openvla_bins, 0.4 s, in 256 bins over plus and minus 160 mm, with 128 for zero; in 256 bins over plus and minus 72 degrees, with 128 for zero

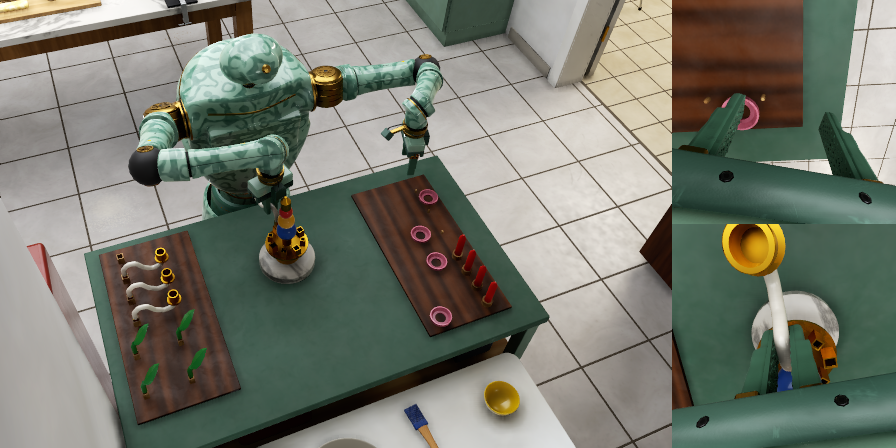R -174 -44 1753, -7 62 78, 78 -45 43, 12. L 213 -185 1940, -5 62 78, -11 -78 62, 70. Base. Camera 1509, 4 -63 -78

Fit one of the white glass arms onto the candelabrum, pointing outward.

128 132 134 128 128 128 16 128 128 128 128 128 128 163 128 128 128
